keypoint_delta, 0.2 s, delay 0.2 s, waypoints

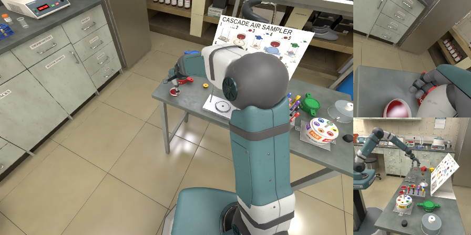R -11 574 605, 0 100 0, -31 0 95, 68, tips 15 5 125, 21 88 126, 4 89 125. Base. Head 12 54. Camera 1419, 0 81 58, 100 0 0

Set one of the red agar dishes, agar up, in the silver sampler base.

R501529501498501505501501496t500500500i500500500m500500500 B500500500
